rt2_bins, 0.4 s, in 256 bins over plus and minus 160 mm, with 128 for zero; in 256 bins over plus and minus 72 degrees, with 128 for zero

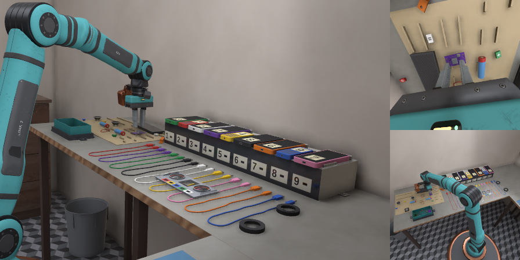R 543 516 43, 0 -1 -100, -90 -44 0, 23. Camera 289 -1099 360, 29 94 -20, 96 -29 5

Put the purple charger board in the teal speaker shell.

0 128 128 118 128 128 128 203
